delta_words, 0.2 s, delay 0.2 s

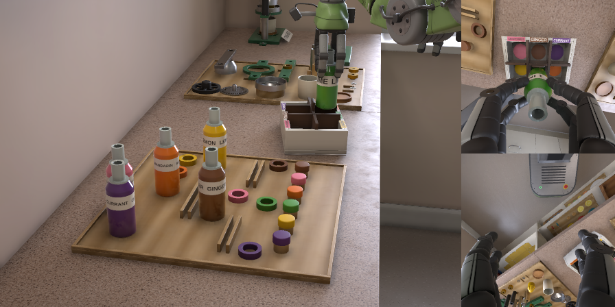R 480 371 1456, 0 100 0, -76 0 -65, 126, tips 18 -74 147, 18 74 147, -18 74 147, -18 -74 147. L 215 424 1433, 0 100 0, 1 0 100, 26, tips 19 20 146, 18 -22 146, -18 -22 146, -18 21 146. Base. Camera 591, 0 40 92, 100 0 0

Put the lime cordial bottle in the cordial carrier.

R right 0 tipaway 0 L left 2 down 54 tipaway 0 close 15t499485494i500521492m500522492r500480493 B500500500
